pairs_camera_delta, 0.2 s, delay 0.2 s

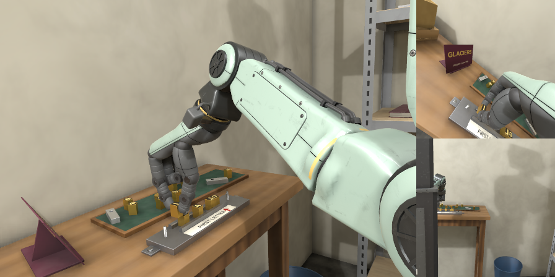R -58 115 584, 3 98 21, -80 -10 59, 4, tips 19 40 149, 21 70 150, 8 54 76, -14 52 68. Base. Camera 285, -6 -98 -19

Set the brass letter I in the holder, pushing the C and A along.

position x=+0 y=+11 z=+3 rotation rx=-0.6 ry=+0.9 rz=+0.5 grip=-4 thumb thumb_x=+1 thumb_y=+11 thumb_z=-3 index index_x=+2 index_y=-12 index_z=-4 middle middle_x=+0 middle_y=+0 middle_z=+0 ring ring_x=+0 ring_y=-1 ring_z=+1 | base forward=+0 left=+0 turn_left=+0.0
